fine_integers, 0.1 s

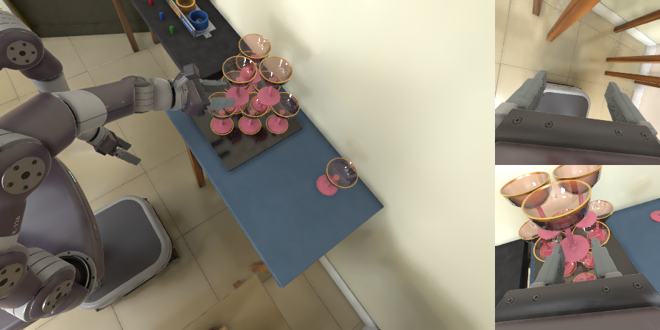R 601 -14 960, 90 -15 -42, -16 -99 0, 44. L 304 154 628, 40 -33 -85, 6 -92 39, 94. Base. Camera 367 -372 1515, 28 27 -92, 82 -56 9
60113,-1359,96017,25644,-2081,16400,4384,30389,15418,62763,27002,1986,5509,9400,0,0,0

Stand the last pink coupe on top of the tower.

58756,-4111,96021,25461,-2507,16265,4384,30401,15390,62771,27007,1988,5510,9400,-17,-21,-1
